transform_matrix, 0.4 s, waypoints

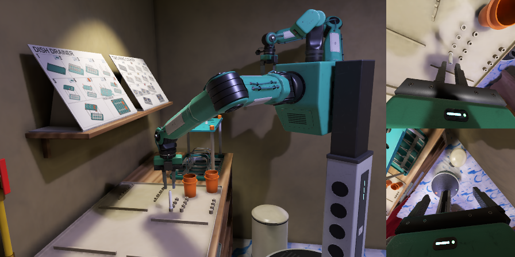R 399 -178 525, 0 0 -100, 0 -100 0, 110. L 321 629 116, 0 0 -100, -61 -79 0, 22. Base. Camera -530 1232 546, 74 -64 -19, -66 -75 -4
right matrix: 1.000 0.001 0.001 0.399 0.001 -1.000 -0.002 -0.178 0.001 0.002 -1.000 0.525; gripper: 0.110
left matrix: 0.795 -0.607 -0.004 0.321 -0.607 -0.795 0.003 0.629 -0.005 0.000 -1.000 0.116; gripper: 0.022
base: 0.000 0.000 0.000

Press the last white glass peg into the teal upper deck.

right matrix: 1.000 0.001 0.001 0.399 0.001 -1.000 -0.001 -0.178 0.001 0.001 -1.000 0.525
left matrix: 0.799 -0.601 0.001 0.321 -0.601 -0.799 0.000 0.628 0.001 -0.001 -1.000 0.097
base: 0.000 0.000 -0.001
